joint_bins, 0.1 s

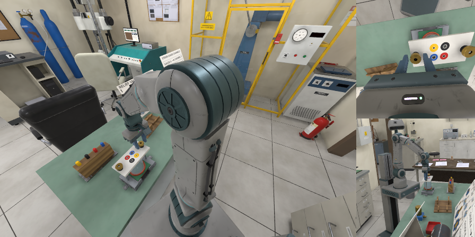R joints 101 2 109 127 -2 54 168, 396 40 1040, 0 0 -100, -37 93 0, 40. Torso joints 509. Base. Camera -8 101 1528, 61 -44 -66, -59 -81 0

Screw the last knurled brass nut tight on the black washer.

128 128 128 128 127 128 127 92 128 128 128 128
